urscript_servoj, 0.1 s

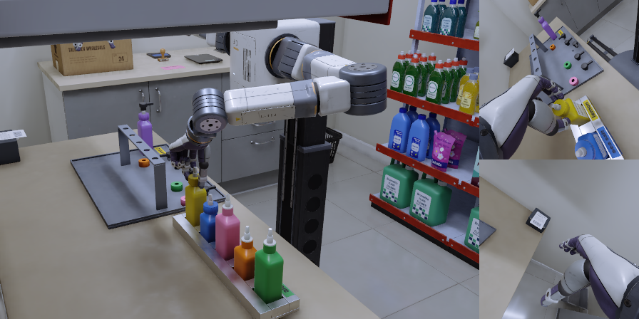R joints 96 84 -69 109 -96 82 -156, 491 -434 325, 0 0 -100, 100 0 0, 96, tips 15 -12 123, 21 106 124, 4 106 125, -13 107 122, -28 104 102. L joints 112 83 -119 106 125 -68 -71, 423 355 144, 0 1 -100, -9 100 1, 39, tips 15 -20 125, 24 -73 125, 7 -74 125, -10 -39 64, -21 -39 58. Torso joints 747. Base. Camera 792 1346 640, -40 -83 -39, -90 43 1
servoj([1.6771, 1.4711, -1.2042, 1.8972, -1.6740, 1.4260, -2.7172]) # right
rq_move(0) # right
set_thumb([0.015, -0.012, 0.123]) # right
set_index([0.021, 0.106, 0.124]) # right
set_middle([0.004, 0.106, 0.125]) # right
set_ring([-0.013, 0.107, 0.122]) # right
set_little([-0.028, 0.104, 0.102]) # right
servoj([1.9622, 1.4458, -2.0804, 1.8509, 2.1845, -1.1893, -1.2477]) # left
rq_move(152) # left
set_thumb([0.015, -0.020, 0.125]) # left
set_index([0.024, -0.073, 0.125]) # left
set_middle([0.007, -0.074, 0.125]) # left
set_ring([-0.010, -0.039, 0.064]) # left
set_little([-0.021, -0.039, 0.058]) # left
set_torso([0.747])
set_base([0.000, 0.000, 0.0000])

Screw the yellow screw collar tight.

servoj([1.9634, 1.5997, -2.0413, 2.0305, 1.9185, -0.9799, -0.7033]) # left
set_ring([-0.010, -0.039, 0.065]) # left
set_little([-0.021, -0.039, 0.060]) # left
